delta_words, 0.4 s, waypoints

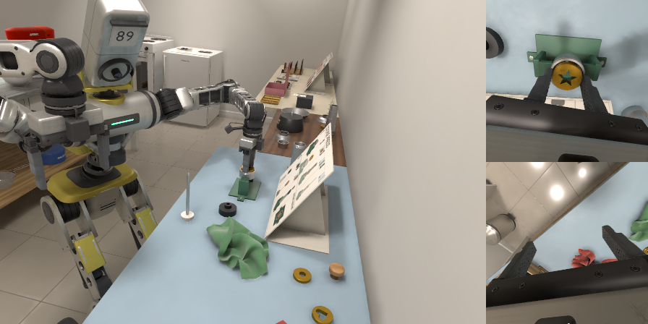R -293 318 566, 0 100 0, 62 0 78, 110. L 69 535 1095, 0 100 0, 36 0 93, 47. Base. Camera 633, 4 43 90, 100 -9 0

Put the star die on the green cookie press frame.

R right 0 L down 2 tipaway 0 close 10 B500500500
